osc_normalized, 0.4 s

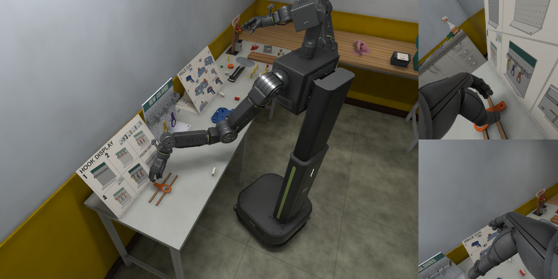R 432 -7 553, 28 79 -54, 93 -37 -7, 81, tips 13 -10 103, 18 89 104, 3 90 105, -11 90 102, -24 88 86. L 275 723 69, 10 4 -99, 42 -91 0, 33, tips 13 -17 104, 20 -62 105, 6 -63 105, -9 -34 56, -18 -33 50. Base. Camera -546 1052 1154, 55 -45 -70, -64 -77 0

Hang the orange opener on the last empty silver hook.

[-0.002, 0.002, 0.001, 0.000, 0.000, 0.000, -1.00, 0.000, 0.000, 0.000, 0.000, 0.000, 0.000, 0.000, 0.000, 0.000, 0.000, 0.000, 0.000, 0.000, 0.000, 0.000, -0.021, 0.029, -0.052, -0.029, 0.073, -0.002, 0.18, 0.000, 0.000, 0.000, 0.000, 0.000, 0.000, 0.000, 0.000, 0.000, 0.000, 0.000, 0.000, 0.000, 0.000, 0.000, 0.000, 0.000, 0.000]
